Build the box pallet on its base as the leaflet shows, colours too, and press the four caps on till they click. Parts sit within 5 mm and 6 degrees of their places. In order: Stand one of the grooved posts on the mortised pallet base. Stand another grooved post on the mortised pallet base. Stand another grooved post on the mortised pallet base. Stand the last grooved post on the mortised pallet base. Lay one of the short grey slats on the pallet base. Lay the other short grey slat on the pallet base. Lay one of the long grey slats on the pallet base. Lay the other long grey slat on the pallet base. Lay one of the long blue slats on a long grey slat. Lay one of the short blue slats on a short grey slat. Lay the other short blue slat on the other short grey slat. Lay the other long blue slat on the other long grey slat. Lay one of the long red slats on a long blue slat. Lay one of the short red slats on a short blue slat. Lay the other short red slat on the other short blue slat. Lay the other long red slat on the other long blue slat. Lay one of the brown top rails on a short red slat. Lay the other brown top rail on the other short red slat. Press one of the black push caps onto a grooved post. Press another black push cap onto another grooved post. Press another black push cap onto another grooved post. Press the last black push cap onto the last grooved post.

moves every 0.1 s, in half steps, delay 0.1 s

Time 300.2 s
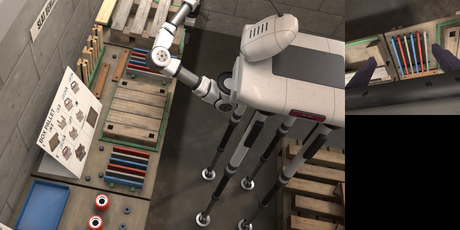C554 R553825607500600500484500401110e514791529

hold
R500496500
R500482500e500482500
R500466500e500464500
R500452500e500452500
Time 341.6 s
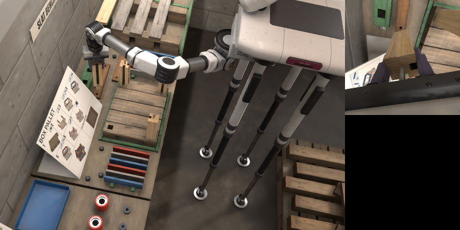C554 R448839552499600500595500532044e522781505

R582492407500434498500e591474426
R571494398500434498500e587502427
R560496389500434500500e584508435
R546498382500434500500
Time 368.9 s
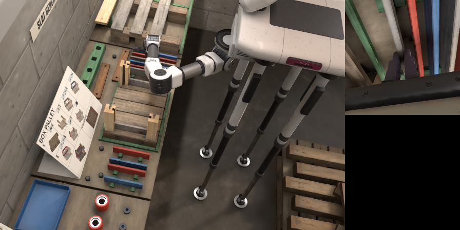C554 R510882591500600500516500599009e518799505

R500388500500498500500e519446486
R502382498500496500500e521442490
R509382487500490500500e532440481
R521384472500480498500e545442470
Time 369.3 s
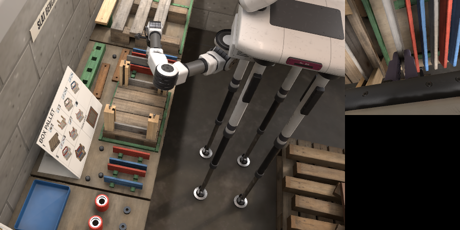C554 R511859591500600500514500599009e522788502

R532394455500468498500e562446455
R543406440500456500500e581448445
R551420426500446500500e592470438
R555428418500440498500e594500430
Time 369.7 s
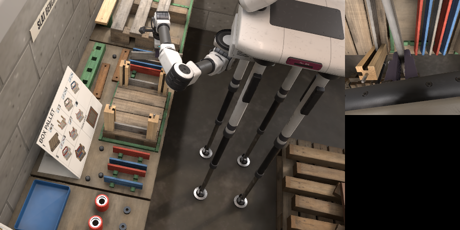C554 R518838580499600501489499599009e535776493

R550436412500436498500e604506433
R540446407498434498500e618496438
R530460404498434498500
R517472401500434498500
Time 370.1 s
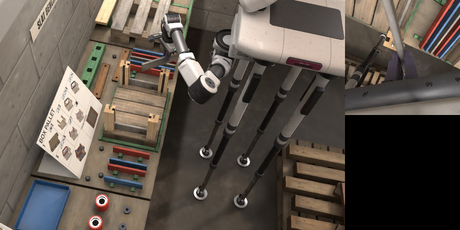C554 R527825562499600500446499584009e557775479

R503484398500434498500
R489496397500434498500
R479508398498436500500
R472514401498438500500e567510492
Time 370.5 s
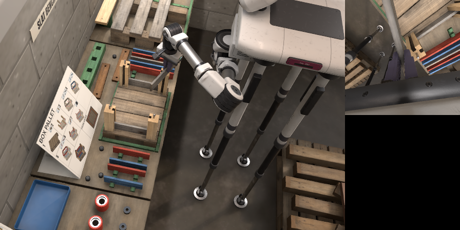C554 R527822541500600501413500550009e582776472

R473516415498448500500
R477514438498462502500
R485510463498478502500
hold
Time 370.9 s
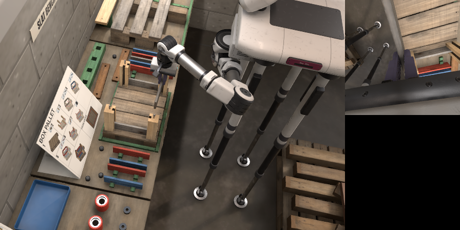C554 R522825525500600500402500518009e593778470

R498500496500498500500
hold
hold
hold
R500520502
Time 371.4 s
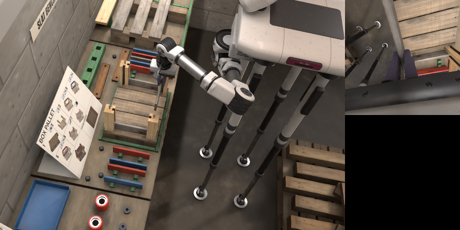C554 R521826524500600500401500516009e593778470

R500538500
R500542500
R500534500
R502528500
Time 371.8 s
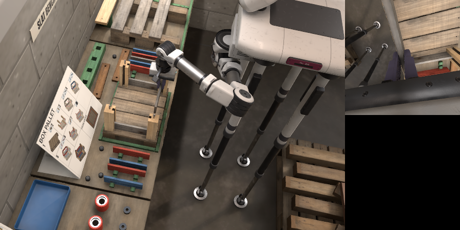C554 R521832524500600500401500516009e593780470

R502528500
R500538500
R498552500
R500570500
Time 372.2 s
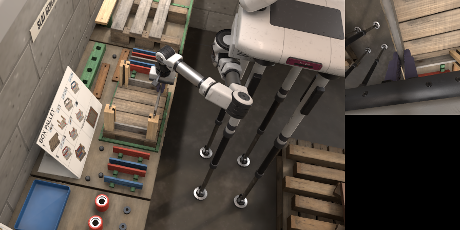C554 R521839524500600500401500516009e593783469

R500584500e493542491
R500590500e491548491
R500590500e489548493
R500582500
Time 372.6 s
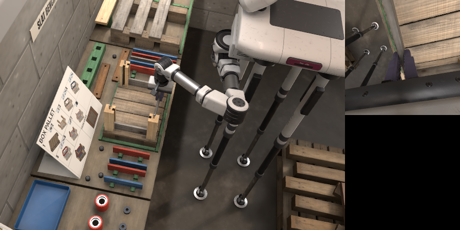C554 R521855524500600501401500516009e591791467

R500570500
R500552500
R500534500
R500516500
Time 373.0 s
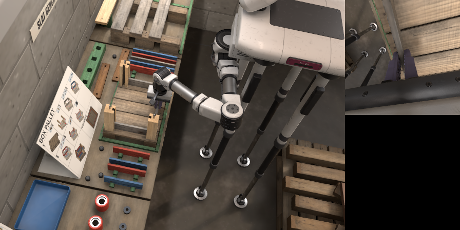C554 R521870524500600501401500516009e590798466

hold
hold
R502502500500500500511
hold
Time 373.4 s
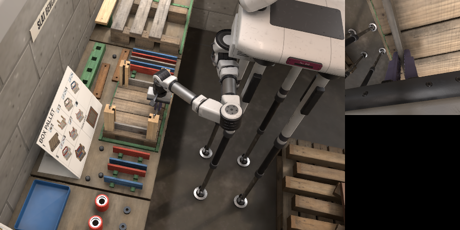C554 R521872524499600501401499516009e589799466

hold
hold
R500502500
hold
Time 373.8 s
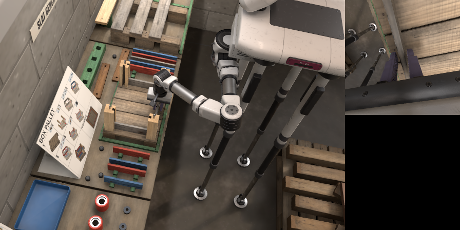C554 R521873524499600501401499516020e590799466

R500484500
R500458500
R495446508500504500500
R488450521500512500500
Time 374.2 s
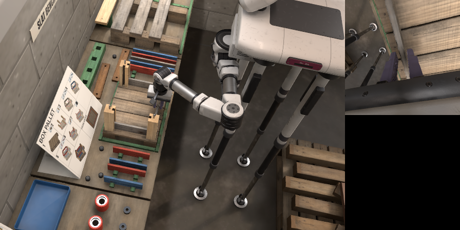C554 R521867524499600500401499516020e590797466

R474466548500524498500
R457486577500540498500
R445498600500552500500
R440500613500558500500
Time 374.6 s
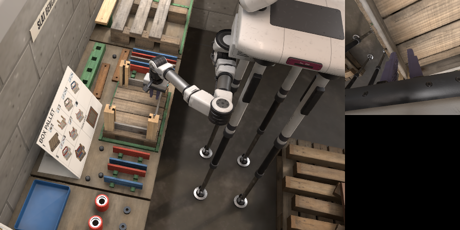C554 R515861536500600500407500538020e578793468

R438500617500560500500
R438500617500560500500e360510564
R438500617500560502500e371514573
R438500617502560502500
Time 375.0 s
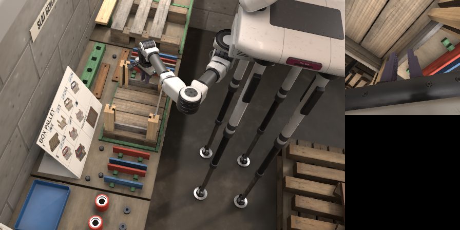C554 R502861561501600500432501573020e547794479

R444504620502562500500
R453512622500562500500
R469522624500560500500
R487532625502558500500
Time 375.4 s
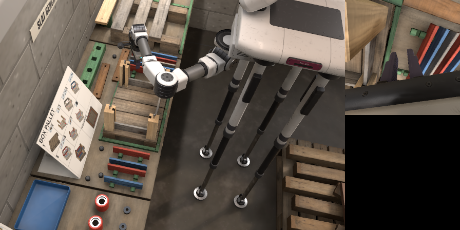C554 R492863586501600500470501596020e523796499

R506538619502554502500
R521544610502546502500
R526542589502536500500
R525534562500524500500
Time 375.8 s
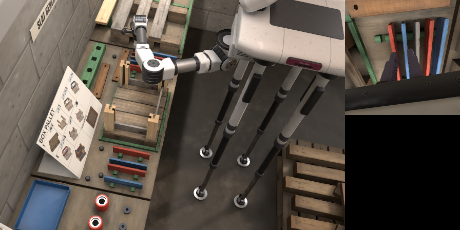C554 R494871611501600500507500600020e510801520

R517522534500514502500
R509508513
R502502502502502500500
hold
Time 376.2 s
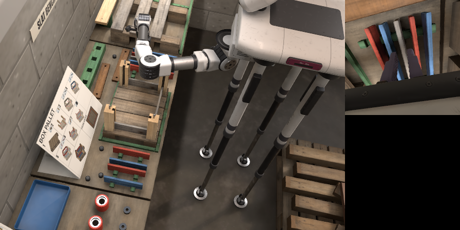C554 R497875617500600500516500599020e506804528

hold
hold
R529502494e503508494
R557506491
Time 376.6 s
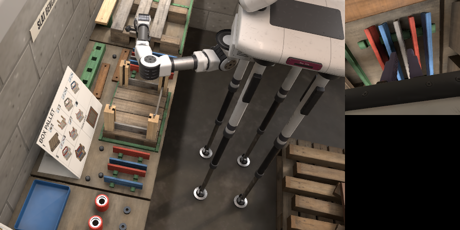C554 R497875617500600500516499599020e506804528

R575510486
R575514486
R555530491
R526546496
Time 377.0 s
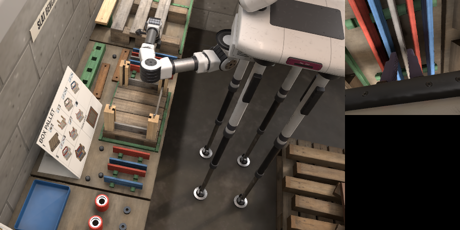C554 R512877614500600501516500599020e507805525

R508550499
R502542500
R500524500
R500508500
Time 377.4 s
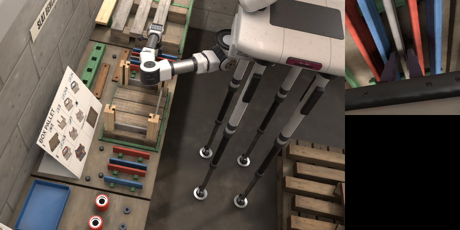C554 R514887614500600500516500599020e507810525

hold
hold
R500500500500500500480
hold
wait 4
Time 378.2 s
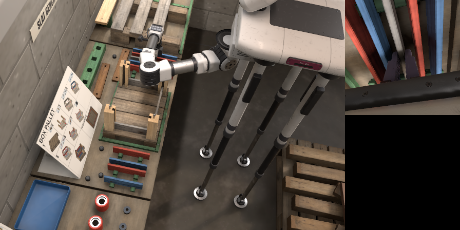C554 R514887614500600500516499599009e507810525

R500484500
R500458500
R498430500
R498414498500498500500
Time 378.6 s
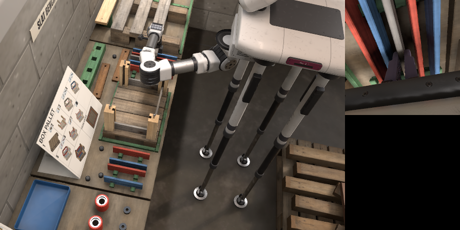C554 R514883614500600500516499599009e507808525

R485408487500490500500
R465410467500478500500
R446412447500466498500e529462448
R437410436500458498500e533464447
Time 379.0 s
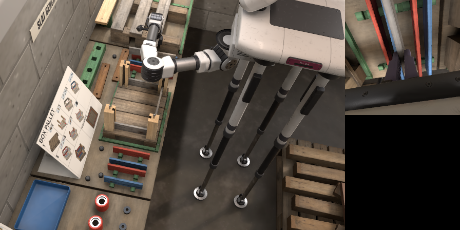C554 R511865611500600501509499600009e510798520

R431408434500456500500
R429408434498456500500
R432410432498454500500
R432410432500454500500
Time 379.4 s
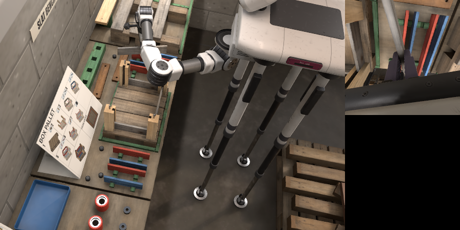C554 R497845597500600501478499597009e517790509

R434414424500452502500
R437422414498448500500
R442438401498444500500
R452456387500440500500e548484456
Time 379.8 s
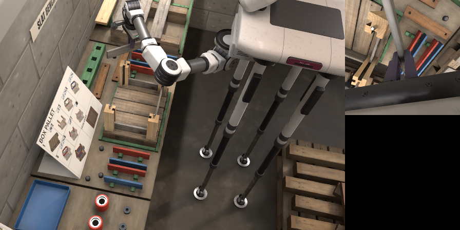C554 R483828582500600501445500583009e524780502

R464478376500438502500e555496447
R477498370500438500500
R485510372498442500500
R490518379498446500500
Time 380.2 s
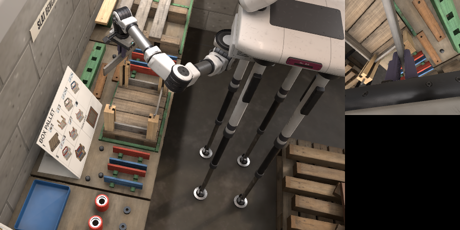C554 R474822557500600501414499551009e536778491

R493516397498454500500
R497512423500466500500
R498508456500480500500
R498504482
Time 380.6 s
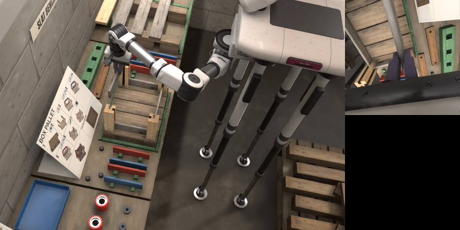C554 R472825535500600501402500520009e546779483

R498500496
hold
hold
R500518502
